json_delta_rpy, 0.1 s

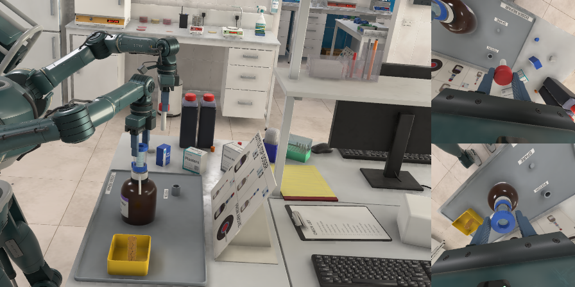R 475 -5 253, 1 0 -100, 39 92 0, 53. L 530 216 325, 0 1 -100, -17 99 1, 37. Base. Camera 629 -1419 891, 5 92 -39, 100 -2 9

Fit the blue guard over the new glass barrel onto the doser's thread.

{"right": {"rotation": {"roll": 0.0, "pitch": 0.0, "yaw": -7.1}, "grip": 0.38}, "left": {"grip": 0.30}}
